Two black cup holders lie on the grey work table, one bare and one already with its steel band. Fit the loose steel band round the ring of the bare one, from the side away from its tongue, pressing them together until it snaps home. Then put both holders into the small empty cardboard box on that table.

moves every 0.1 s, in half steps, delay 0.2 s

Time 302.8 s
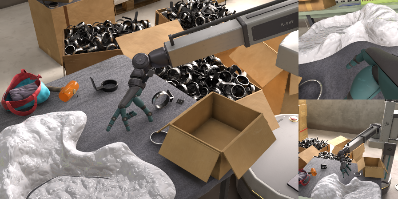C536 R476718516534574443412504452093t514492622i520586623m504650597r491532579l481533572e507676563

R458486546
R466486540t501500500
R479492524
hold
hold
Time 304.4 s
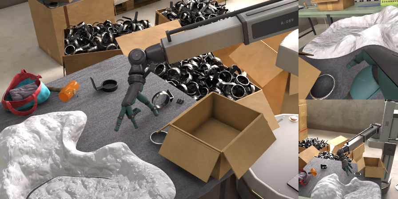C536 R486715511546574452425504434093t515492622i520586623m504650597r491532579l481533572e506673560

hold
R512512486
R525526471
R533532465
R530528468
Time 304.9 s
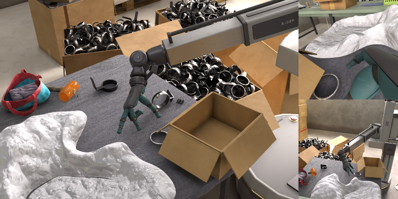C536 R489718508547574452425504434093t515492622i520586623m504650597r491532579l481533572e508676557

R524524475
R513516488
R508512494
R507512495
R505514494
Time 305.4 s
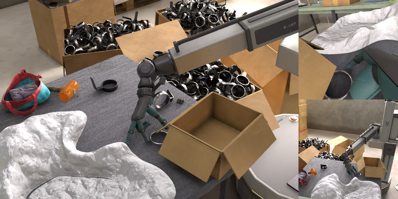C536 R494724502546574452425504434093t515492622i520586623m504650597r491532579l481533572e513681552

R504512495
R503508500
Rt498500500
Rt497500500
R503504500t496500500i499497501
Ri499499500
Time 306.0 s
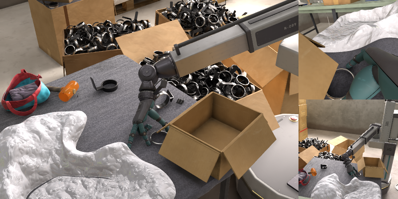C536 R494726501547574452425504434093t518491622i521587623m504650597r491532579l481533572e513683551

R503500500
R503498500t496501500
hold
R502498501499500502500
hold
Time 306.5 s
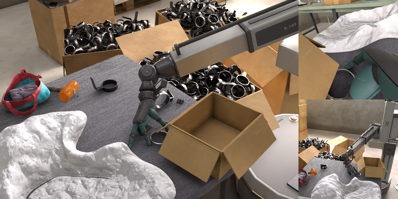C536 R495725501547574452425504434093t515491622i520586623m504650597r491532579l481533572e514682551

hold
Rt499501500i501501500
Rt500503500i501497500
Rt500504500
Ri500497500
Ri500497500
Ri500497500
Rt500502500i500497500
Ri500497500
Rt500502500i500497500
Rt499502500i500497500
Rt499503500i500497500
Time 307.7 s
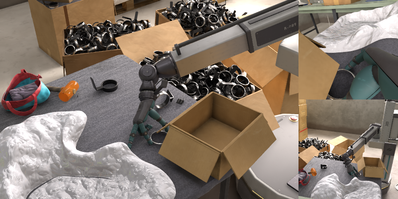C536 R495725501546574452425503434093t517495622i521579623m504650597r491532579l481533572e514682551

Ri500497500
R499496504503500503500
R493484515515506516500
R486472525529510527500i500496500
R479464540538512532500t501502500
R470464551540514534500
R463466558540514534500
